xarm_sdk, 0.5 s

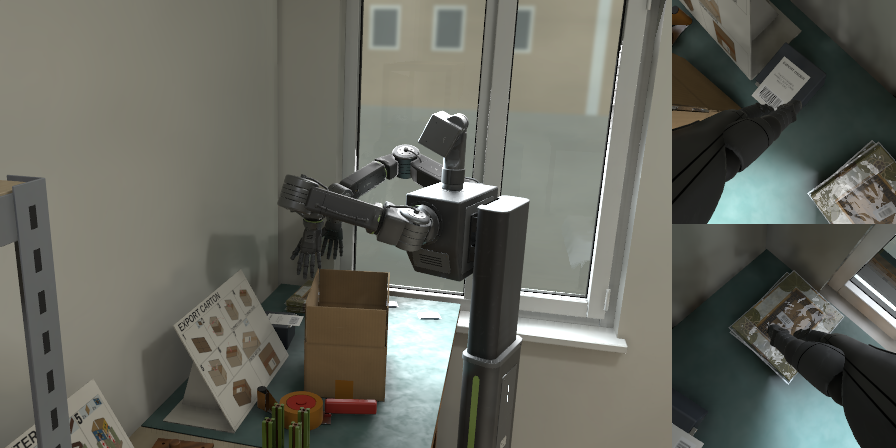R 494 22 1046, -7 58 -81, 39 -73 -55, 34, tips 57 74 72, 28 115 87, 5 124 91, -18 117 87, -39 98 76. L 497 87 1052, 27 -60 -75, 22 -72 66, 34, tips 58 -74 73, 28 -116 86, 5 -126 90, -18 -117 87, -40 -98 76. Base. Camera -724 1691 1714, 55 -79 -26, -82 -58 2
right.set_servo_cartesian([493.7, 22.3, 1046.1, -145.7, -10.1, 21.4])
right.set_gripper_position(354)
right.move_thumb(57.2, 73.6, 72.5)
right.move_index(28.0, 115.4, 86.9)
right.move_middle(4.9, 124.3, 90.8)
right.move_ring(-18.0, 116.9, 87.2)
right.move_little(-39.4, 97.8, 76.3)
left.set_servo_cartesian([496.6, 86.6, 1051.9, 138.7, -3.6, 20.2])
left.set_gripper_position(363)
left.move_thumb(58.0, -73.7, 72.8)
left.move_index(27.8, -115.6, 86.3)
left.move_middle(4.8, -125.8, 89.6)
left.move_ring(-17.9, -116.7, 86.7)
left.move_little(-39.7, -98.3, 76.1)
base.move(0.0, 0.0, 0.0)

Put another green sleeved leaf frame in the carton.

right.set_servo_cartesian([561.8, -83.0, 991.9, -146.2, -8.1, 19.7])
right.set_gripper_position(361)
right.move_thumb(57.3, 73.6, 72.4)
right.move_index(27.9, 115.4, 86.9)
right.move_middle(5.0, 124.2, 90.9)
right.move_ring(-17.9, 117.0, 87.1)
left.set_servo_cartesian([544.8, 6.6, 985.0, 139.8, -1.2, 19.0])
left.move_thumb(58.2, -73.8, 72.7)
left.move_index(27.8, -115.5, 86.5)
left.move_middle(4.7, -125.1, 90.3)
left.move_ring(-17.9, -116.8, 86.6)
left.move_little(-39.7, -98.4, 76.2)
base.move(-0.2, 0.1, 0.0)
